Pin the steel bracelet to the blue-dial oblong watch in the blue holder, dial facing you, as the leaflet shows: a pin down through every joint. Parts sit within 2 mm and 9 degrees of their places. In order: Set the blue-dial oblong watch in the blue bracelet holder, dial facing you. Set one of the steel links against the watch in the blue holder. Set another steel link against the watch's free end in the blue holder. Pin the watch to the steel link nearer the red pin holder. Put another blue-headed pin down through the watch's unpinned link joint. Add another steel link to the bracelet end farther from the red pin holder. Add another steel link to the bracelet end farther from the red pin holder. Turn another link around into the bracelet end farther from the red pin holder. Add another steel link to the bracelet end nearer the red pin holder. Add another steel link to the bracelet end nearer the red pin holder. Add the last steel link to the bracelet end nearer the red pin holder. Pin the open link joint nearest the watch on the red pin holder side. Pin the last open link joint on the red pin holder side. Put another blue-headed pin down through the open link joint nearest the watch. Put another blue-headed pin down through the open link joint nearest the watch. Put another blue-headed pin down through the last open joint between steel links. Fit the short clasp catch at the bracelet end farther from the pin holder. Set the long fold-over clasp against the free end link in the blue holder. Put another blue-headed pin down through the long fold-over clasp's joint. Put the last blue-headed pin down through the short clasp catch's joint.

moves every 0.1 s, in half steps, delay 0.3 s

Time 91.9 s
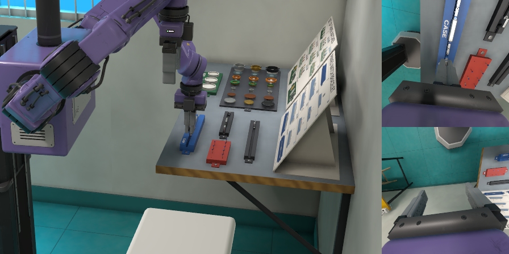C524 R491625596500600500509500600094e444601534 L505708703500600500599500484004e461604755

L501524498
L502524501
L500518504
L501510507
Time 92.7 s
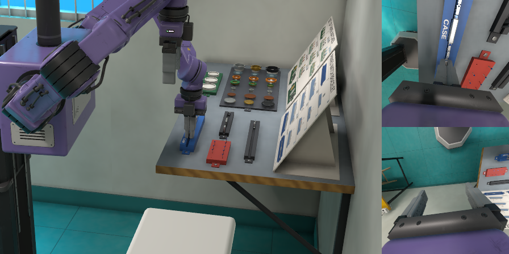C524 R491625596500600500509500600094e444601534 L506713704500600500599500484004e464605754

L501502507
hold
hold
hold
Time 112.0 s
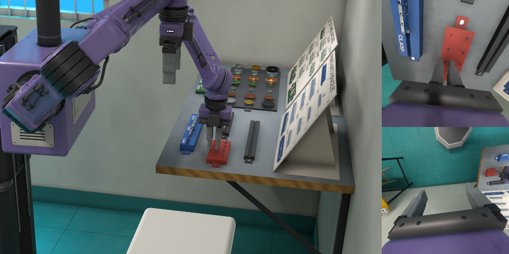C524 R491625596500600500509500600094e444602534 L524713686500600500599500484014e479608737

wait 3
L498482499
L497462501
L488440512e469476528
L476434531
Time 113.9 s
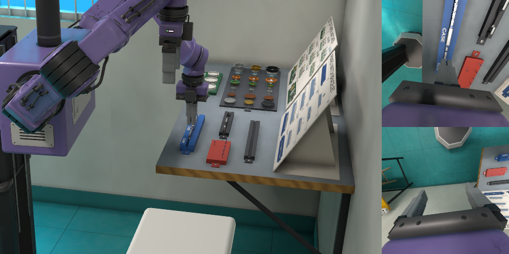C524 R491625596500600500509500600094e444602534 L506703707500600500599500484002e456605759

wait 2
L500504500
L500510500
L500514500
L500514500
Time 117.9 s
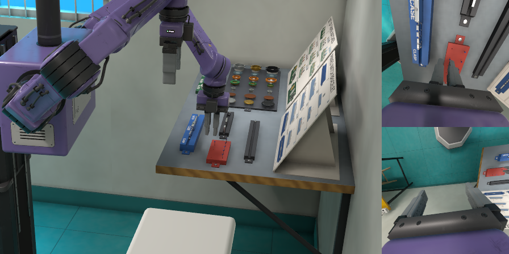C524 R491625596500600500509500600094e444601534 L523706694499600500599501484014e472606745

hold
hold
hold
hold
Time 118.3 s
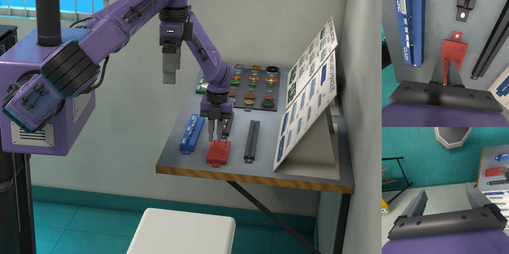C524 R491625596500600500509500600094e444601534 L525711693500600500599500484014e476608742

L501506503
L501514503
L501516503
L500512500
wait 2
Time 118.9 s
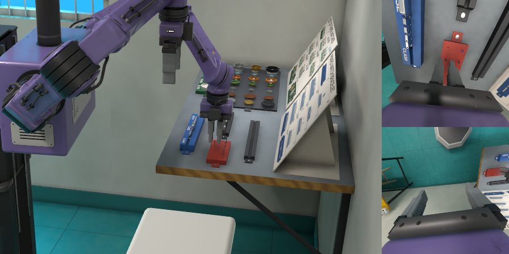C524 R491625596500600500509500600094e444601534 L525712693500600500599500484014e476608742

hold
L499500502500500500486
hold
L500500500
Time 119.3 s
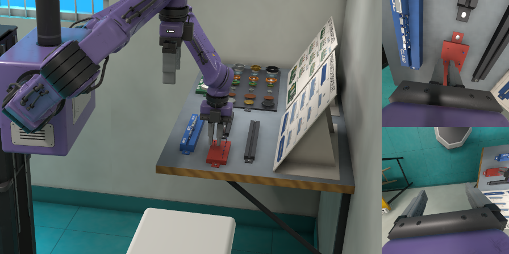C524 R491625596500600500509500600094e444601534 L525713693500600500599500484014e477609741

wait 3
L500480500
L497460503
L480440511e464476528
L457436525
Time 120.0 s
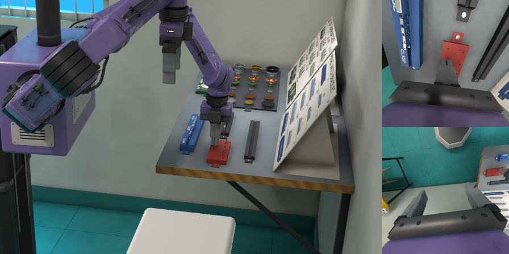C524 R491625596500600500509500600094e444601534 L525713693500600500599500484002e477609741

L427452543
L407476556
L411496551
L430504538e447506549
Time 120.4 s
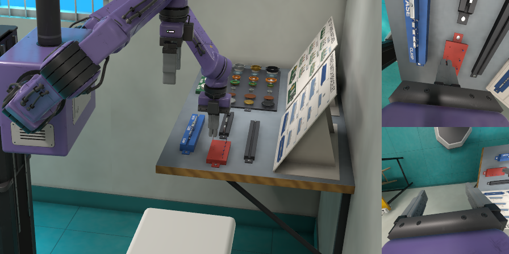C524 R491625596500600500509500600094e444602534 L522705695501600500599499484002e472605745

L461508520
L483510510
hold
hold
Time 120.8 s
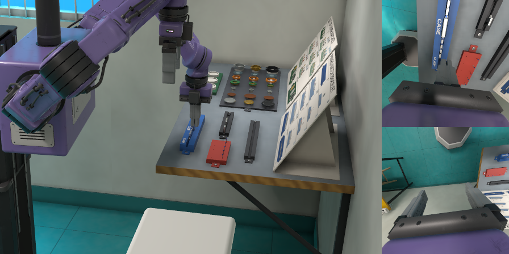C524 R491625596500600500509500600094e444602534 L508702703501600499599499484002e459603756

hold
hold
hold
hold
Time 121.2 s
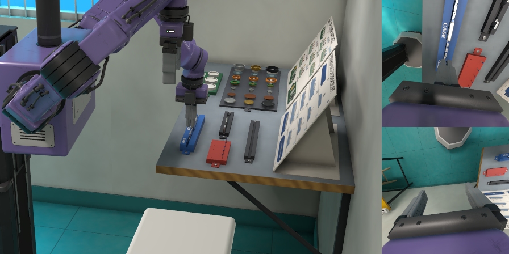C524 R491625596500600500509500600094e444602534 L506703704500600500599500484002e458604758

L500506500
L500510500
L500514500
L500514500
L500510500
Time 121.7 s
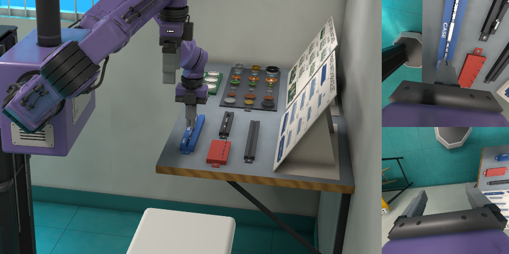C524 R491625596500600500509500600094e444602534 L506704704500600500599500484002e458604758

hold
hold
hold
L498508499
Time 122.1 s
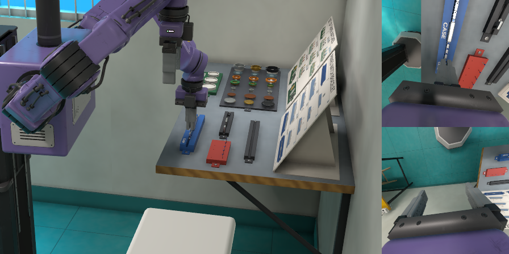C524 R491625596500600500509500600094e444602534 L506706704500600500599500484002e459605757

L498514499
hold
L500506500
hold
L500500500
hold
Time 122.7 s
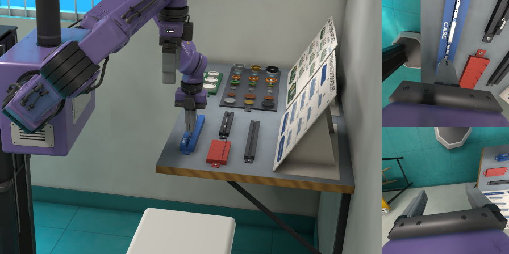C524 R491625596500600500509500600094e444602534 L506708704500600500599500484002e460606757

hold
L500506500
L500510500
L500510500
L500508500500500500512
hold
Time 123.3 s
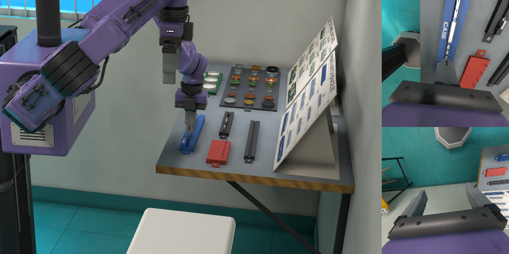C524 R491625596500600500509500600094e444602534 L506708704500600500599500484002e461606757

hold
hold
hold
hold
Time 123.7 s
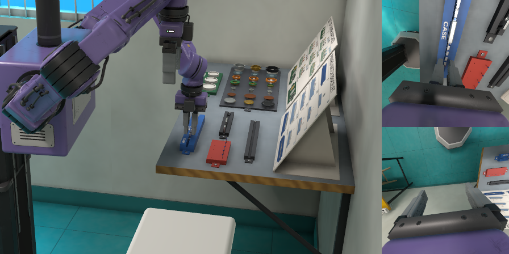C524 R491625596500600500509500600094e444602534 L506710704500600500599500484014e461606756

L500490500
L500480500500496500500
L505476498500474500500
L512478498500448500500e498478484
L525484498500414500500e509470469
L535492500500390500500e517466455
L542496498500376500500e522462442
